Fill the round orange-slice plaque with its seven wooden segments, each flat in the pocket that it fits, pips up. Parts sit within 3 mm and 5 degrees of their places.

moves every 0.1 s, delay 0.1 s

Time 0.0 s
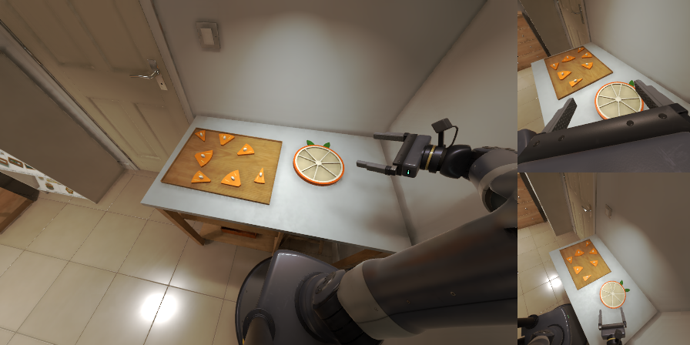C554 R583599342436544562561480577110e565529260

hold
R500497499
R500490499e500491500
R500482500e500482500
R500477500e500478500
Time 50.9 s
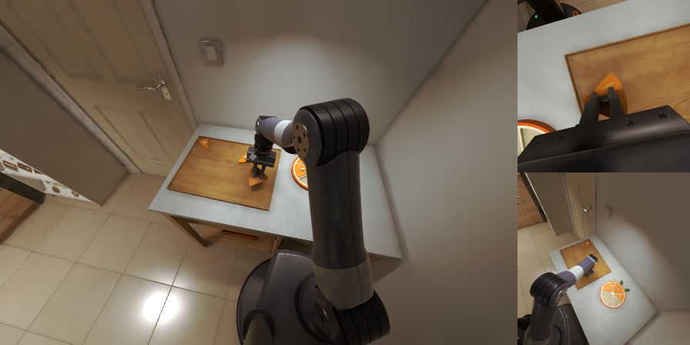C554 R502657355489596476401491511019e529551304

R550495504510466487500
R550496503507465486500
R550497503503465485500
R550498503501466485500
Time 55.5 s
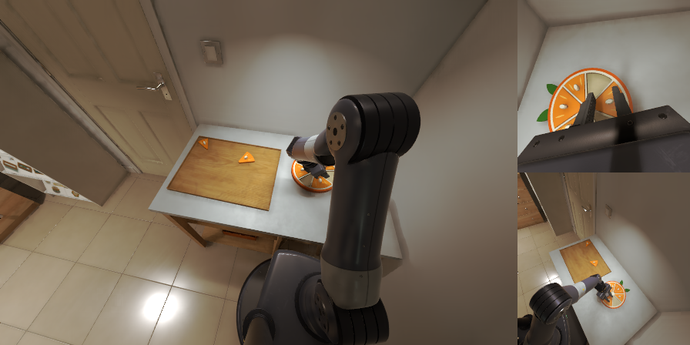C554 R573656360565575511515501401033e542546301

B482516507
B471526511
B465532514
B467530513
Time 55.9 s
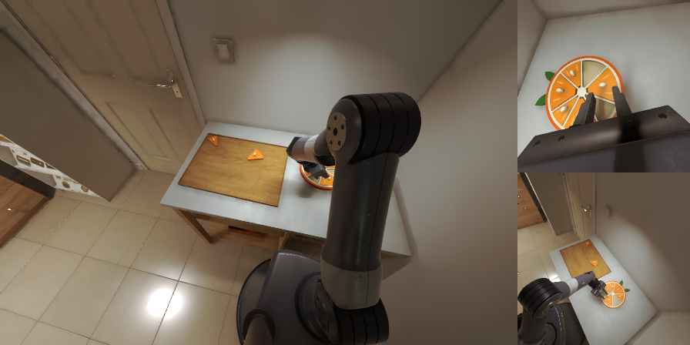C554 R573656360565575511515502401033e544546302

R502500500 B473524510
B484515506
B495507503
B500510504
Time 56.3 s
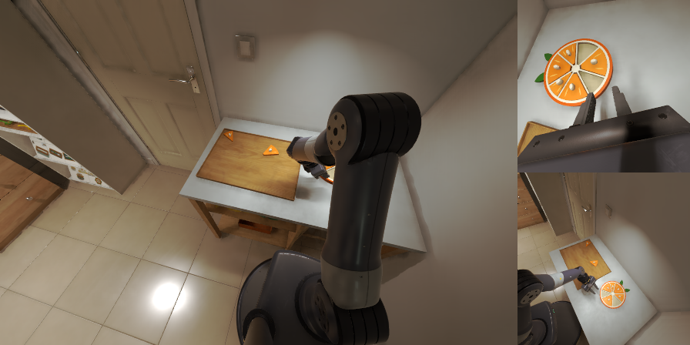C554 R574656361565575511515502401033e543546302

B499522507
B497535510
B495545512
B495553514
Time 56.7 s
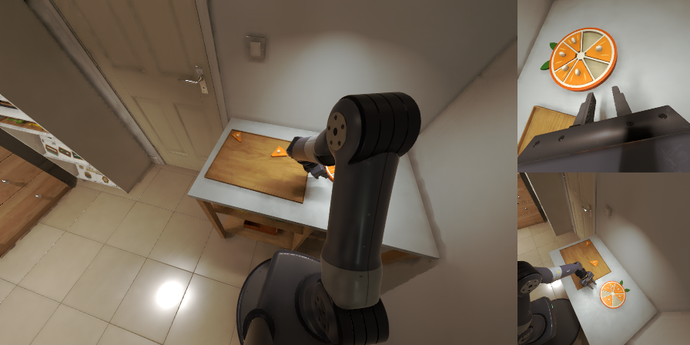C554 R573656361565575511515502401033e541546301

B495558516
B494562518
B493564519
B494564518
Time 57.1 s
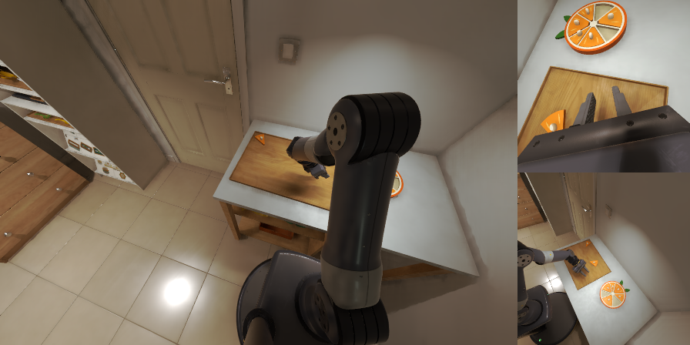C554 R573656360565575511515502401033e546546300

B494560517
B495555516
B496546514
B496538511
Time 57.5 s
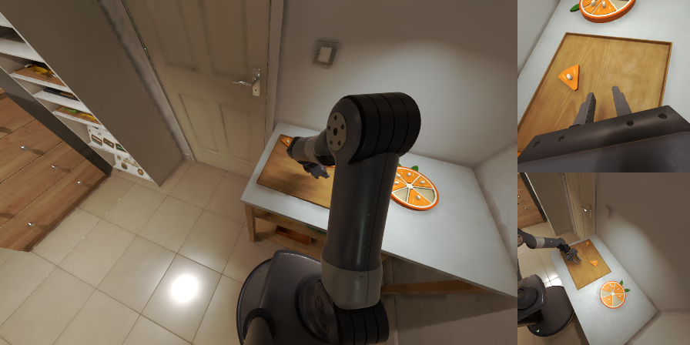C554 R574656360565575511515501401033e545546300

B497526507
B499515504
hold
hold
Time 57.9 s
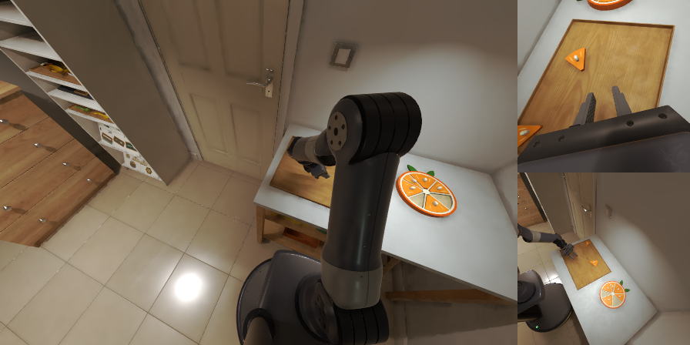C554 R574656360565575511515501401033e543546301

hold
hold
R498493504501500500500
R497486510502499500500
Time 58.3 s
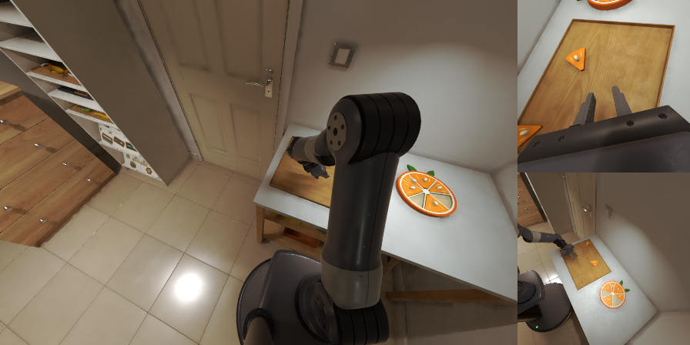C554 R573656361565575511515502401033e542546301

R492486523502497499500
R486490537501496497500
R482495548499495496500
R480500553498495497500
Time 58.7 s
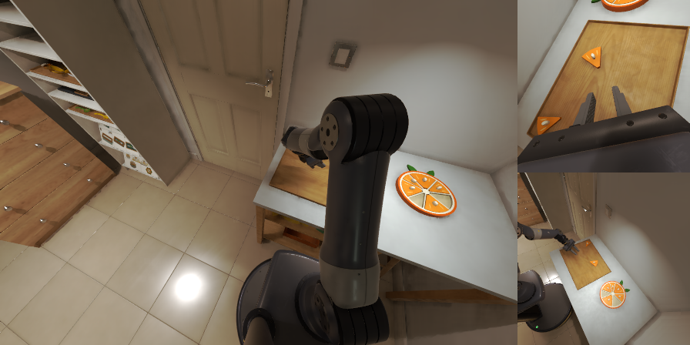C554 R569651373567573516520503402033e540548303

R479505554499496497500
R478508555499496497500
R479511554500496498500
R480514552501497499500
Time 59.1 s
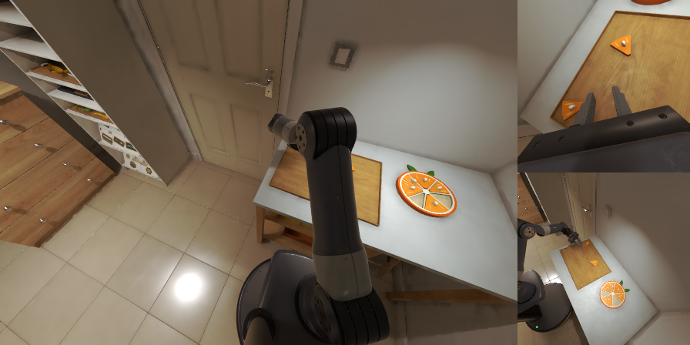C554 R559653397569570517526499403033e534563316

R482517547501497499500
R485519539
R491518526502498500500
R496514514
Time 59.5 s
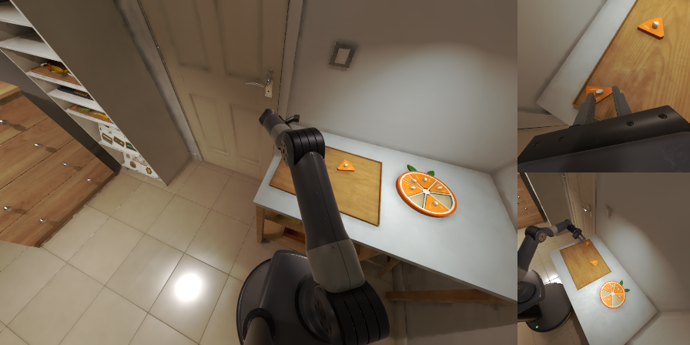C554 R552660415569570519528499404033e529585328

R498507505
hold
R501499499
R501499499500500500500
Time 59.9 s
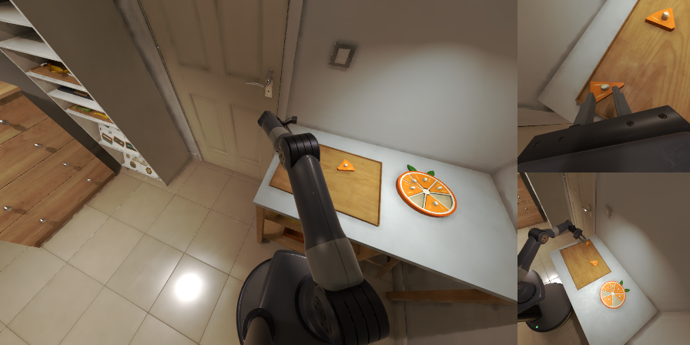C554 R550664419569569521530500404033e528591330

hold
hold
R507505501
R514512503500501500500
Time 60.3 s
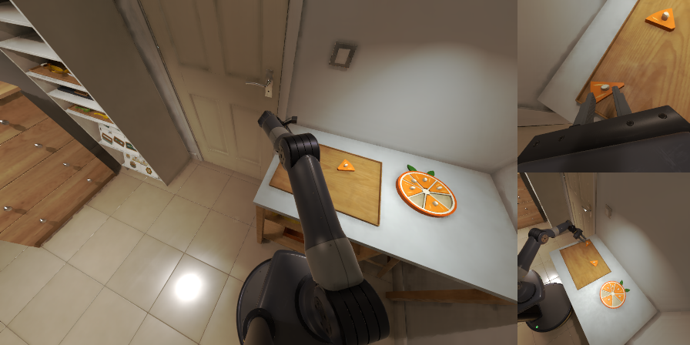C554 R551664419569569521530500404033e529591330

R517515503
R514513503
R510511502
R507507501
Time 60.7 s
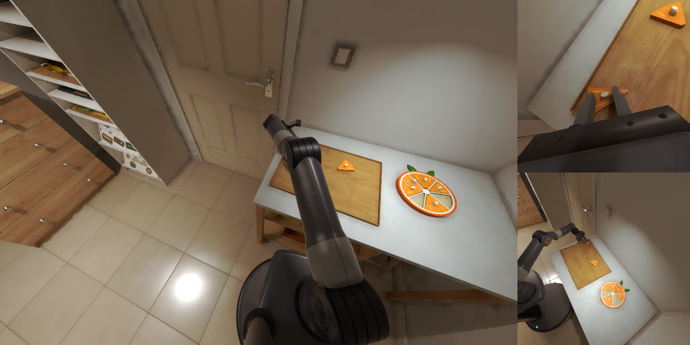C554 R557671421569569520529500404033e531597332

hold
hold
R501500498500500501467
hold
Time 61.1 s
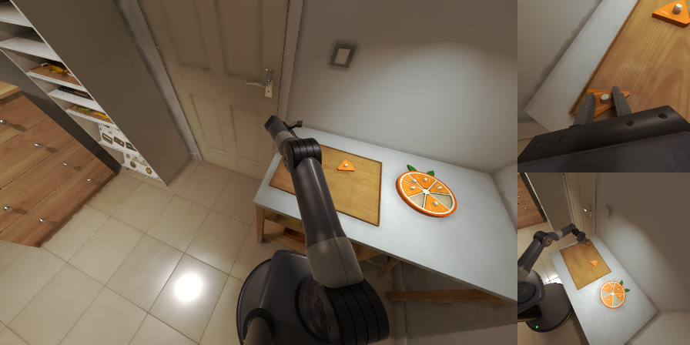C554 R558672421569569521529500404033e532598333

R500500499
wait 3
R500500499500500500500
hold
hold
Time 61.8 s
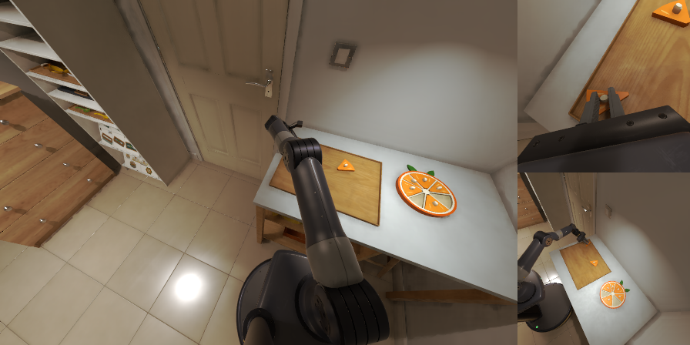C554 R558672421569570521529500404019e532598333

R501492499
R503483497500499499500
R513475491499493497500
R525472484497486494500
R537474478496480493500
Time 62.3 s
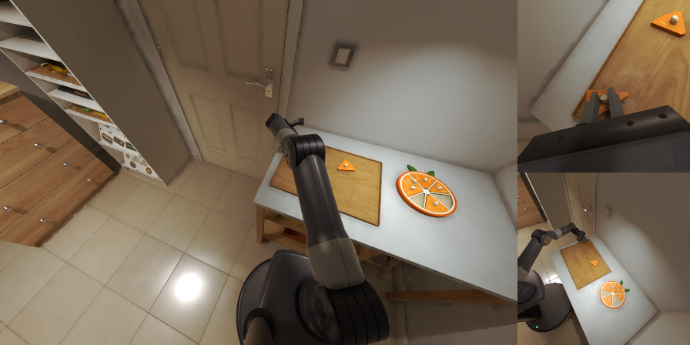C554 R559668421569569522531499405019e534590331

R543480473495477494500
R546485470496476496500
R547488468496476498500
R547491467497477501500
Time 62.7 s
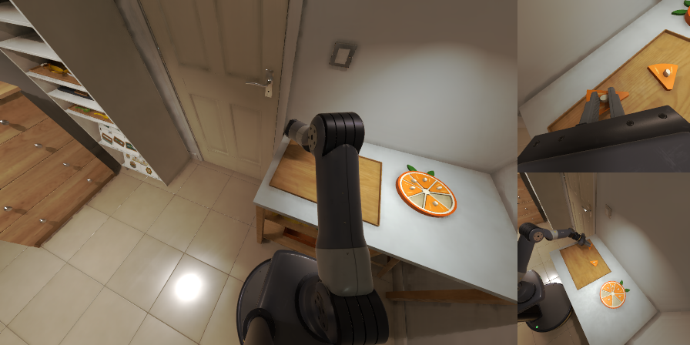C554 R578657410565564542561489422019e544566320

R547493466498479504500
R545496467498481506500
R544496467499482506500
R537497473500485505500
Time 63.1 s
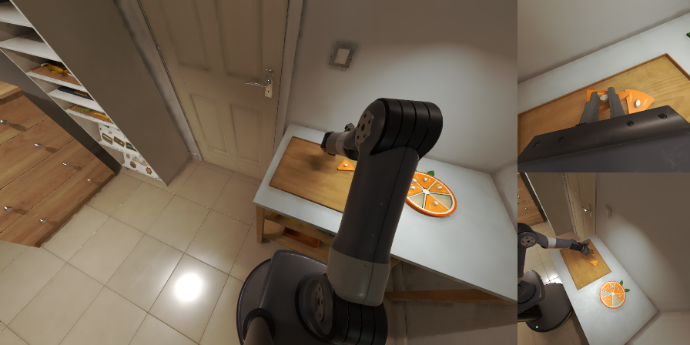C554 R599654396546568558584490446019e561552307

R531498477500488505500
R530499478500489504500
R534497475503487504500
R542497471505485504500
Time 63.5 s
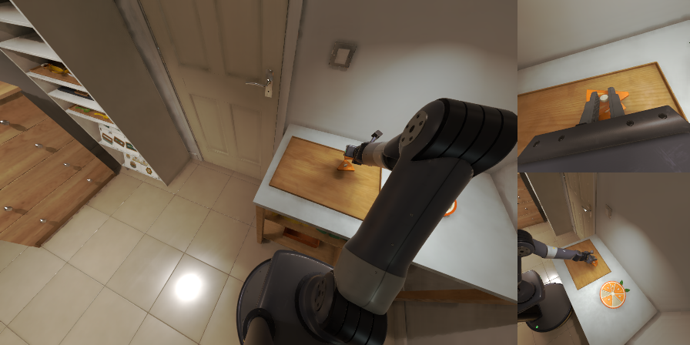C554 R614653386528570565593496464019e574548298

R546497469507484504500
R547499467506483505500
R546500467505482504500
R546501467505480503500
